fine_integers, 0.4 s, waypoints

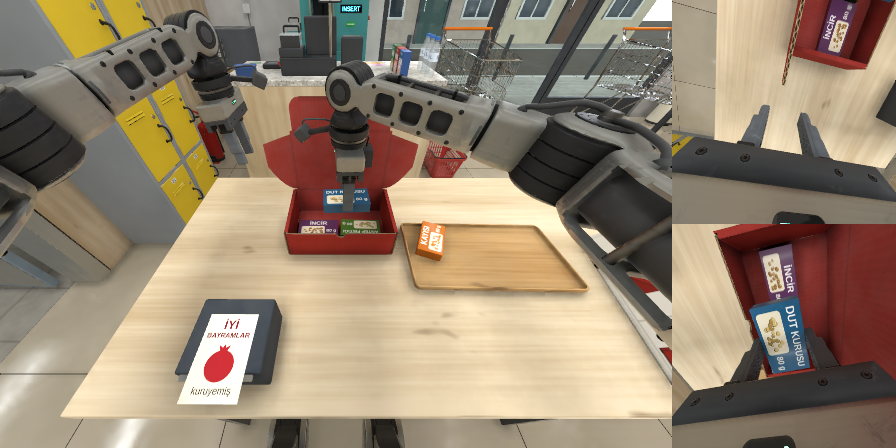R 510 -24 133, 0 -1 -100, 100 4 0, 56. L 602 210 185, 0 -13 -99, -100 1 0, 40. Base. Head 0 45. Camera 122 0 436, 71 0 -71, 0 -100 0
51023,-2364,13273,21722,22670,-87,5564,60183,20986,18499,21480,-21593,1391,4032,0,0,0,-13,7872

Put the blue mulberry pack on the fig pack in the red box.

51726,4214,13187,22211,22189,106,5072,60169,21008,18460,21482,-21590,1395,4032,4,9,3,-17,7868
